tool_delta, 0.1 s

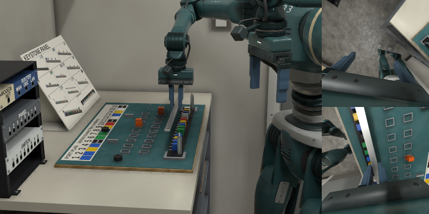R 41 501 1645, -1 100 0, -99 -1 14, 15. L 228 306 1106, 0 100 0, -30 0 95, 110. Base. Camera 1487, -1 30 96, 100 2 0

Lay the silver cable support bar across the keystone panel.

R495468500501500500485 L500500500
